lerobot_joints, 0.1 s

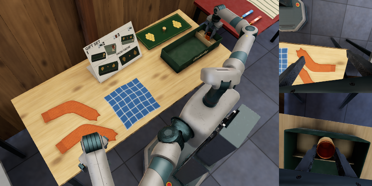R joints 69 82 -82 60 94 -77 76, 447 -817 74, 0 0 -100, -99 15 0, 52. L joints 61 112 -34 130 113 -101 33, 283 534 363, 9 5 -100, -12 99 4, 128. Torso joints 717. Base. Camera -7 598 1435, 31 -38 -87, -73 -69 4
{"right_j1.pos": 69.2, "right_j2.pos": 82.4, "right_j3.pos": -82.3, "right_j4.pos": 60.3, "right_j5.pos": 94.2, "right_j6.pos": -77.2, "right_j7.pos": 76.1, "right_grip.pos": 40, "left_j1.pos": 60.8, "left_j2.pos": 111.8, "left_j3.pos": -33.8, "left_j4.pos": 130.4, "left_j5.pos": 112.5, "left_j6.pos": -100.8, "left_j7.pos": 33.2, "left_grip.pos": 100, "t1.pos": 716.8, "forward.pos": 0.0, "left.pos": 0.0, "turn_left.pos": 0.0}

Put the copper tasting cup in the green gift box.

{"right_j1.pos": 69.0, "right_j2.pos": 82.4, "right_j3.pos": -82.4, "right_j4.pos": 60.2, "right_j5.pos": 94.3, "right_j6.pos": -77.0, "right_j7.pos": 76.0, "right_grip.pos": 61, "left_j1.pos": 60.8, "left_j2.pos": 111.8, "left_j3.pos": -33.8, "left_j4.pos": 130.4, "left_j5.pos": 112.6, "left_j6.pos": -100.8, "left_j7.pos": 33.2, "left_grip.pos": 100, "t1.pos": 716.6, "forward.pos": 0.1, "left.pos": 0.1, "turn_left.pos": 0.0}
